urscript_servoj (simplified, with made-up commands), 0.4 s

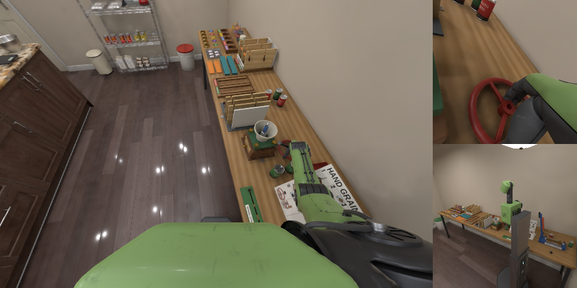R joints 22 23 47 -40 37, 552 -443 18, 0 0 -100, 76 -64 0, 78, tips 15 0 124, 24 92 125, 6 93 125, -11 43 56. Torso joints 922. Base. Head 0 58. Camera 119 -1 803, 53 0 -85, 0 -100 0
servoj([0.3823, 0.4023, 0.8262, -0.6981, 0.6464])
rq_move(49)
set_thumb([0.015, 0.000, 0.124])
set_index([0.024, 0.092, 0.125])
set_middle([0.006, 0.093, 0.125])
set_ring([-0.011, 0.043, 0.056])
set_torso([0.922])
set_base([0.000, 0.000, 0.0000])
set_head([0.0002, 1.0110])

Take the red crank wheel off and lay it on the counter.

servoj([0.3657, 0.4108, 0.8906, -0.7533, 0.6649])
rq_move(32)
set_thumb([0.015, -0.004, 0.124])
set_index([0.024, 0.096, 0.126])
set_middle([0.006, 0.097, 0.126])
set_base([0.000, 0.000, -0.0002])
